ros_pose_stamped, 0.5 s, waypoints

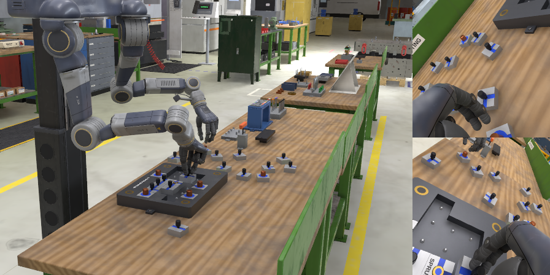R 415 -28 86, -9 4 -99, 16 99 2, 5, tips 15 36 124, 24 55 126, 6 57 125, -10 43 56, -22 42 51. L 298 415 67, 0 0 -100, -87 50 0, 26, tips 15 -26 124, 24 -67 125, 6 -68 126, -10 -40 66, -22 -39 60. Base. Camera 1036 -1453 640, -35 90 -27, 93 37 2
right_pose: {position: {x: 0.4151, y: -0.0281, z: 0.0861}, orientation: {x: -0.080, y: -0.995, z: -0.015, w: 0.049}}
right_gripper: {position: 0.0052}
right_thumb: {thumb_x: 0.0149, thumb_y: 0.0360, thumb_z: 0.1238}
right_index: {index_x: 0.0236, index_y: 0.0552, index_z: 0.1255}
right_middle: {middle_x: 0.0058, middle_y: 0.0570, middle_z: 0.1253}
right_ring: {ring_x: -0.0098, ring_y: 0.0432, ring_z: 0.0560}
right_little: {little_x: -0.0218, little_y: 0.0417, little_z: 0.0509}
left_pose: {position: {x: 0.2975, y: 0.4149, z: 0.0675}, orientation: {x: 0.500, y: -0.866, z: 0.002, w: 0.000}}
left_gripper: {position: 0.0264}
left_thumb: {thumb_x: 0.0150, thumb_y: -0.0261, thumb_z: 0.1242}
left_index: {index_x: 0.0241, index_y: -0.0674, index_z: 0.1255}
left_middle: {middle_x: 0.0063, middle_y: -0.0675, middle_z: 0.1256}
left_ring: {ring_x: -0.0100, ring_y: -0.0401, ring_z: 0.0661}
left_little: {little_x: -0.0215, little_y: -0.0393, little_z: 0.0599}
base: {forward: 0.0000, left: 0.0000, turn_left: 0.000}

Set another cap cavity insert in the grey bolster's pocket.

right_pose: {position: {x: 0.4159, y: -0.0299, z: 0.0721}, orientation: {x: -0.076, y: -0.995, z: -0.012, w: 0.067}}
right_gripper: {position: 0.0000}
right_thumb: {thumb_x: 0.0150, thumb_y: 0.0458, thumb_z: 0.1206}
right_index: {index_x: 0.0224, index_y: 0.0499, index_z: 0.1237}
right_middle: {middle_x: 0.0056, middle_y: 0.0523, middle_z: 0.1231}
right_ring: {ring_x: -0.0100, ring_y: 0.0434, ring_z: 0.0559}
right_little: {little_x: -0.0211, little_y: 0.0409, little_z: 0.0516}
left_pose: {position: {x: 0.2968, y: 0.4168, z: 0.0455}, orientation: {x: 0.500, y: -0.866, z: 0.002, w: 0.000}}
left_gripper: {position: 0.0166}
left_thumb: {thumb_x: 0.0149, thumb_y: -0.0301, thumb_z: 0.1242}
left_index: {index_x: 0.0241, index_y: -0.0615, index_z: 0.1255}
left_middle: {middle_x: 0.0063, middle_y: -0.0610, middle_z: 0.1256}
left_ring: {ring_x: -0.0100, ring_y: -0.0401, ring_z: 0.0656}
left_little: {little_x: -0.0213, little_y: -0.0393, little_z: 0.0600}
base: {forward: 0.0003, left: -0.0006, turn_left: -0.001}
